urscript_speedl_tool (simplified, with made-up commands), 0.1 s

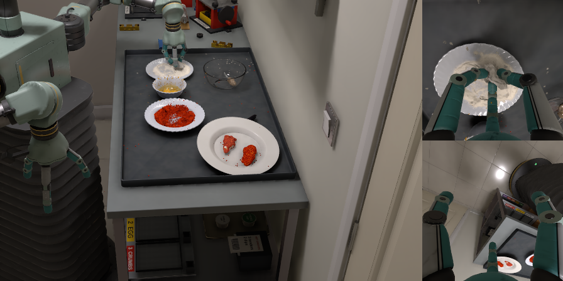R -347 878 1017, 0 100 0, -6 0 100, 142, tips 0 -82 147, 71 41 147, -71 41 147. L -110 1073 2023, 5 100 6, 82 -7 56, 18, tips 0 18 147, 15 -9 147, -14 -8 147. Base. Camera 1108, 2 59 81, 100 -3 0

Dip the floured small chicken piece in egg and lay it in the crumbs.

right: speedl(in_tool([0.000, 0.000, 0.000, 0.00, 0.00, 0.00]), a=5)
right: rq_move(0)
right: set_thumb([0.000, 0.000, 0.000])
right: set_index([0.000, 0.000, 0.000])
right: set_middle([0.000, 0.000, 0.000])
left: speedl(in_tool([-0.037, -0.059, -0.016, -0.54, 0.50, -1.32]), a=5)
left: rq_move(248)
left: set_thumb([0.000, 0.000, 0.000])
left: set_index([0.000, 0.000, 0.000])
left: set_middle([0.000, 0.000, 0.000])
set_base([0.000, 0.000, 0.00])
